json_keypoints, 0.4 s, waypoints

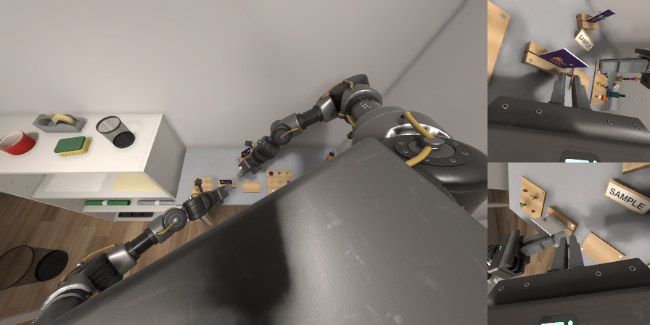R 406 -190 90, 12 52 -84, 17 -85 -50, 5. L 394 -112 57, 28 -75 -59, -37 -66 66, 12. Base. Head -30 60. Camera 108 -34 789, 43 -25 -87, -50 -87 0
{"right": {"points": [392.0, -253.0, 191.5, 404.4, -179.8, 96.4, 408.6, -200.9, 84.0]}, "left": {"points": [359.4, -21.5, 128.6, 387.7, -122.4, 68.0, 399.5, -101.3, 46.8]}, "base": [0.0, 0.0, 0.000], "head": [-0.524, 1.046]}

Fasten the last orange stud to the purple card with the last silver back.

{"right": {"points": [451.7, -262.1, 179.0, 431.3, -176.9, 96.3, 428.1, -192.6, 83.6]}, "left": {"points": [360.6, -22.4, 128.7, 391.0, -119.4, 64.0, 398.4, -106.1, 50.8]}, "base": [0.1, 0.0, 0.000]}
